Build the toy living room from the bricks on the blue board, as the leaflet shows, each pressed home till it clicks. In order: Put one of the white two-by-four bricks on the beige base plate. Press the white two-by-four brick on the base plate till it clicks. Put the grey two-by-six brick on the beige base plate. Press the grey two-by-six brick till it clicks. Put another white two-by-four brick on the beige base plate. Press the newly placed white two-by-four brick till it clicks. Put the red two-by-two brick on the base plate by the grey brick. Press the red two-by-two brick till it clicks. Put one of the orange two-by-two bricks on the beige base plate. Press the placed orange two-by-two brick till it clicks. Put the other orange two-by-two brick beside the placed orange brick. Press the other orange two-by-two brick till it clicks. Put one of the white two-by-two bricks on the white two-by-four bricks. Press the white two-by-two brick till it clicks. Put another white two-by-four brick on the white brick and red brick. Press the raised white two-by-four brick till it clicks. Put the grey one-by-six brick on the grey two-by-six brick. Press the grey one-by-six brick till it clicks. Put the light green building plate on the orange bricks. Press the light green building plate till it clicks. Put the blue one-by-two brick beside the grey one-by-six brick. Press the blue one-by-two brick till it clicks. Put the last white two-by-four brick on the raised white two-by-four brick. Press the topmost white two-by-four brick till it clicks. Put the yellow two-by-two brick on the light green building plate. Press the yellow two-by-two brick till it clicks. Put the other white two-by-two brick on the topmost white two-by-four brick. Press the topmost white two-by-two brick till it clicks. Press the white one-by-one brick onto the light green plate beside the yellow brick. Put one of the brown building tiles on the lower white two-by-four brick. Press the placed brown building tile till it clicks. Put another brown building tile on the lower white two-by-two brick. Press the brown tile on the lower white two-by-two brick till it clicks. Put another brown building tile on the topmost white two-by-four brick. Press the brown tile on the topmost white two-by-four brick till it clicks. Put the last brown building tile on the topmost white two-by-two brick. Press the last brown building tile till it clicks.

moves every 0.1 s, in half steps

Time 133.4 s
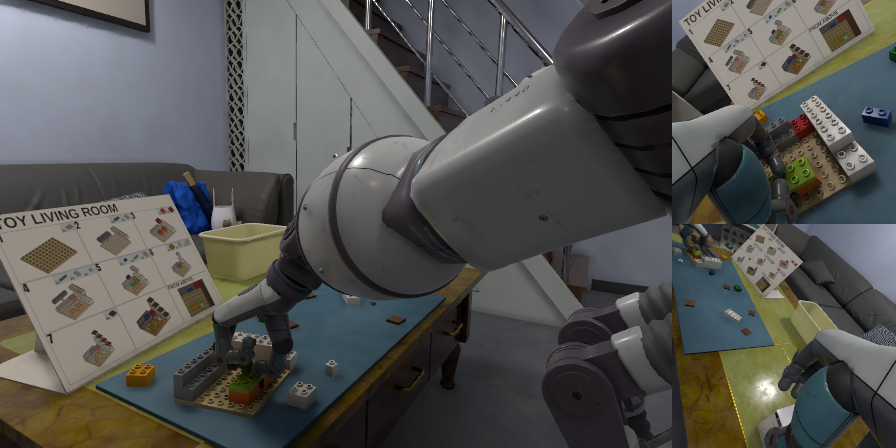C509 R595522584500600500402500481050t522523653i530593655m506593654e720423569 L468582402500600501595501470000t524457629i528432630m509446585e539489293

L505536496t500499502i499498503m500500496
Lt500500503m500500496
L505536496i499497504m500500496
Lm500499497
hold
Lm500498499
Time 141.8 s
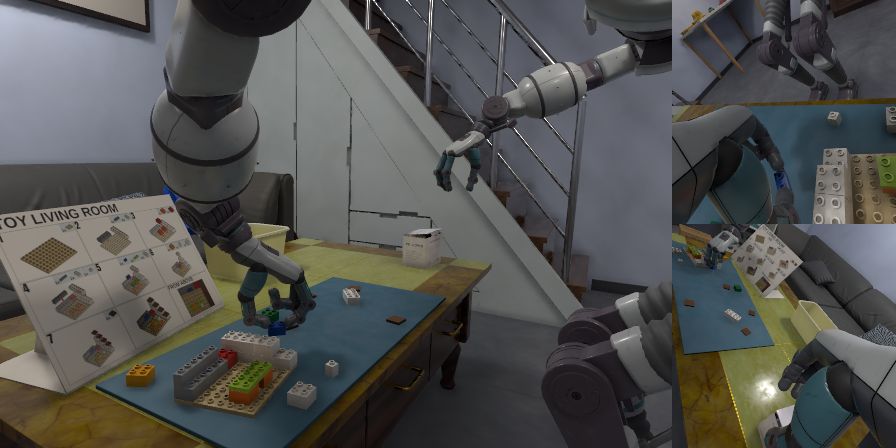C509 R594522584500600500402500481050t522523653i530593655m506593654e720423569 L473576439499600500404500473013t525466634i526420636m509446585e477453355

L486464475499478498500t500492497m500499497
L479466469500470500500
L468472451502456499500t500491496i501510495m500499498e521474421
L460476437502442499500
L453486428502434499500t501489495i502512495m500500498
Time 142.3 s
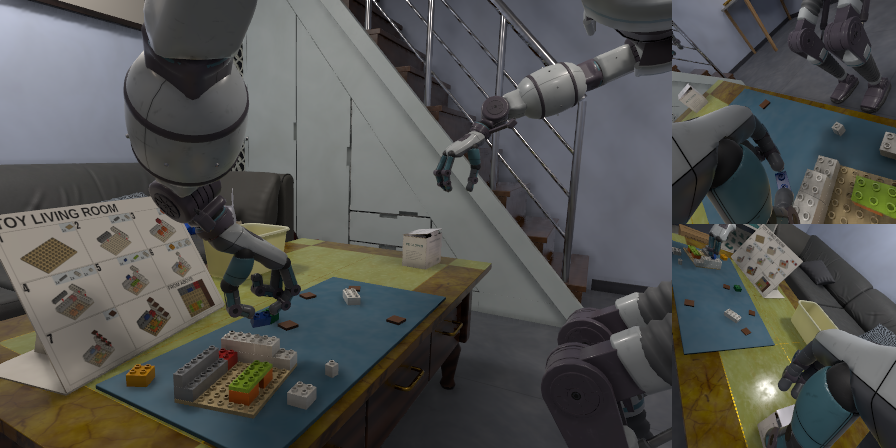C509 R594522584500600500402500481050t522523653i530593655m506593654e720423569 L467568429500600500418500443013t524466634i526421636m509445582e481447339

L451494426502432499500
L453504428502434499500t501488495i502513494m500500498e541488416
L456512433500438500500e536490432
L463520445500448500500e528494451
L473528458501460502500
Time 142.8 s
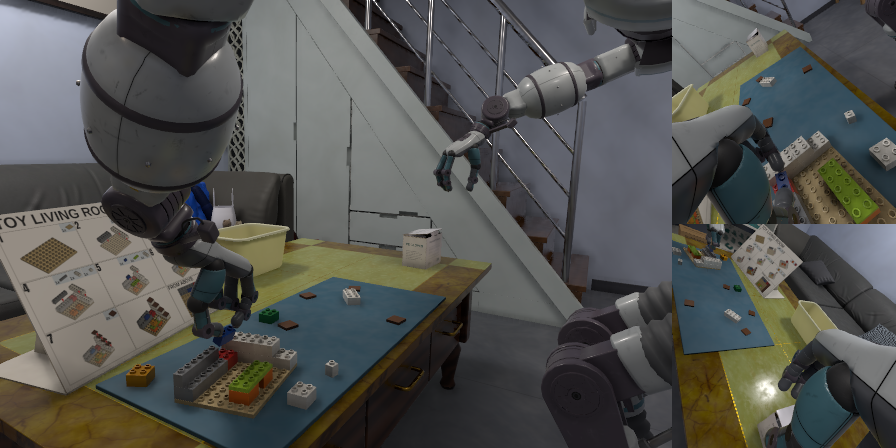C509 R594522584500600500402500481050t522523653i530593655m506593654e720423569 L456570412501600500459500409013t524466634i526421636m509445580e491445320

L485536477501476502500m500499499
L493538488
L499526498500498500500
hold
L500500500
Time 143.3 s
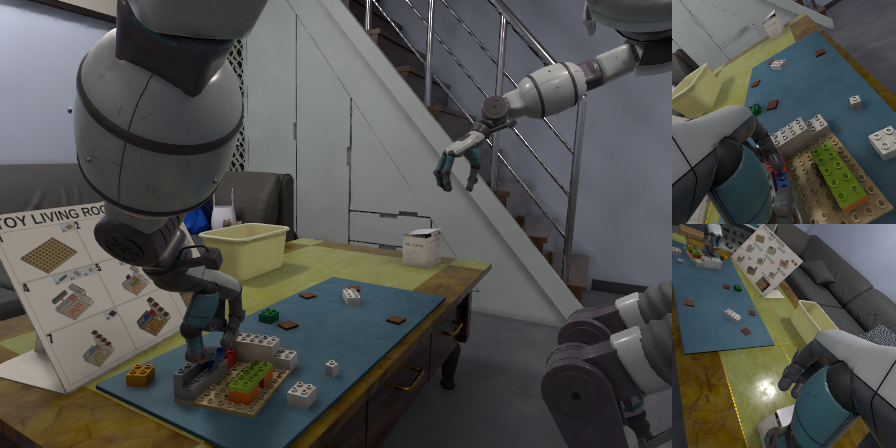C509 R594522584500600500402500481050t522523653i530593655m506593654e720423569 L454576409501600500470501405014t524466634i526421636m509444579e492448319

hold
hold
L500488500
L500474500499498498500
L498466501495498486500
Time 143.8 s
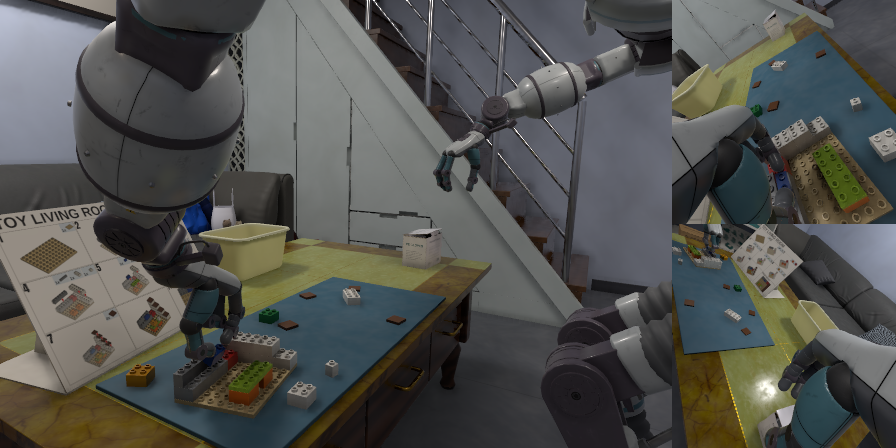C509 R594522584500600500402500481050t522523653i530593655m506593654e720423569 L453574409501600500470500405014t524466634i526421636m509444579e492446318

L497474502490496470500e478494534
L491494504486496455500
L488512504481494449500e462540582
L492528503484496459500e472552572
L497530502491498474500
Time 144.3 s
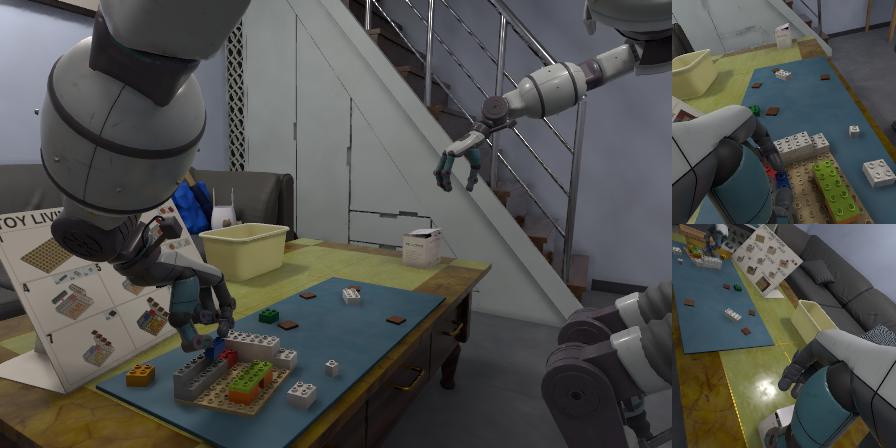C509 R594522584500600500402500481050t522523653i530593655m506593654e720423569 L453573409534594490474499404014t524466634i526421636m509444579e486452331

L501522502496500488500
hold
hold
hold
L494502499
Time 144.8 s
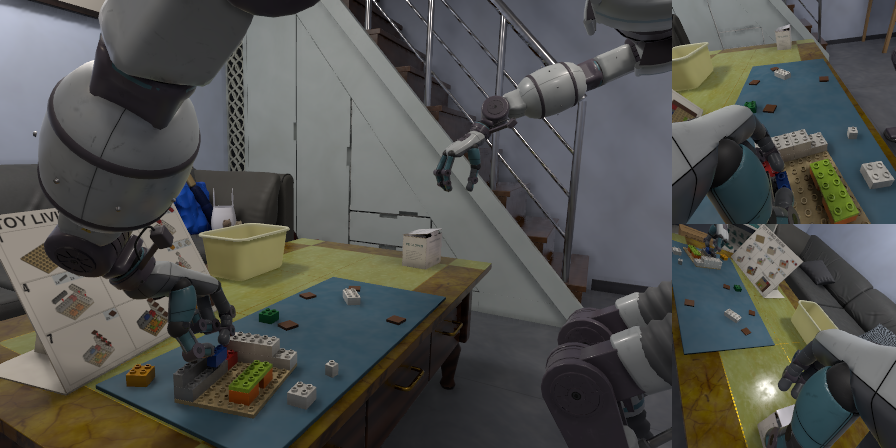C509 R594522584500600500402500481050t522523653i530593655m506593654e720423569 L454575409539591488474499404014t524466634i526421636m509444579e485455335

L491504502499500498500e500512507
L490506503e498518511
L492506503498502497500e500518510
L494506502
L498506501
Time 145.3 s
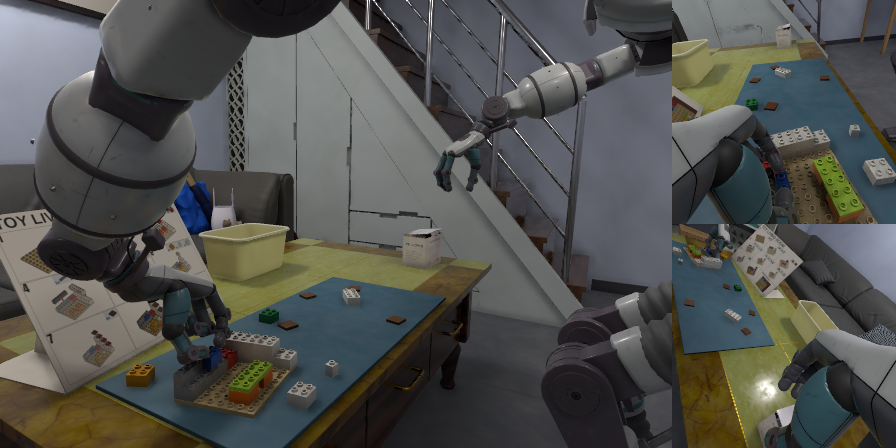C509 R594522584500600500402500481050t522523653i530593655m506593654e720424569 L452577409540591487473498404014t524466634i526421636m509444579e484458337

L497506500
L500508500
L502508499
L504506499
L504506502
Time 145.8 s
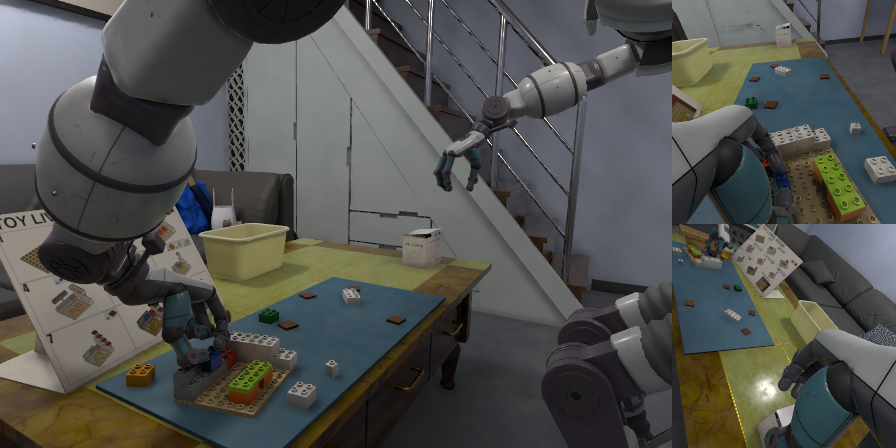C509 R594522584500600500402500481050t522523653i530593655m506593654e720423569 L452578410540591487473498404014t524466634i526421636m509444579e484459337

L501504504
L497504502
L493502498
L498502494
L502502493t500490496i501509496
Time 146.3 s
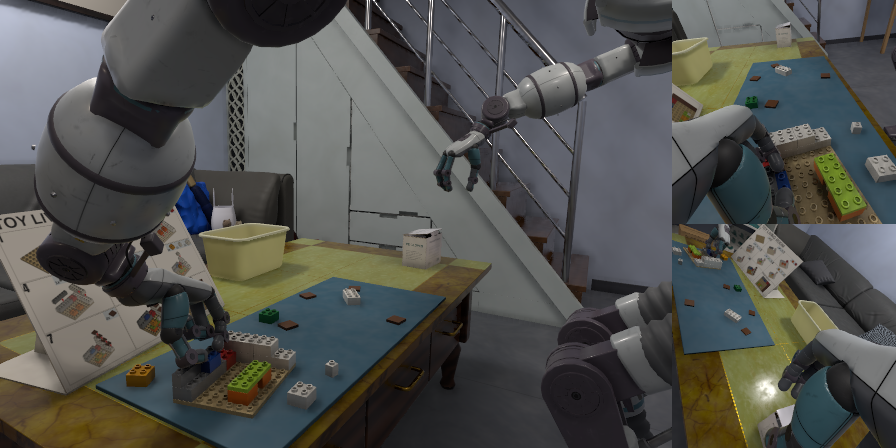C509 R594522584500600500402500481050t522523653i530593655m506593654e720423569 L451578410540591487473498404014t524466634i526421636m509444579e484460338

L505500496t500497499i500503499
L501498502t500501500i500499500
hold
Lt500502500
L500498500i500498500
